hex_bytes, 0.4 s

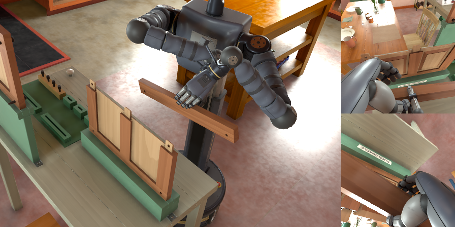R 117 842 1043, -73 19 -66, 25 97 0, 53, tips 13 11 124, 21 79 125, 4 79 125, -13 80 122, -27 81 109. L 124 774 1019, -32 85 41, 61 -14 78, 48, tips 15 -15 125, 21 -78 125, 4 -79 125, -13 -79 122, -27 -81 109. Base. Camera 1194, 6 65 76, 100 -10 0

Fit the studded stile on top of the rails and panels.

7FA80280480080080098D80F8008008008008008008008008008008007FE7F48097B27DA8687507F08DC9F27FF7A27F480083C7FA8008437FF7FF8588007FE857800800800800
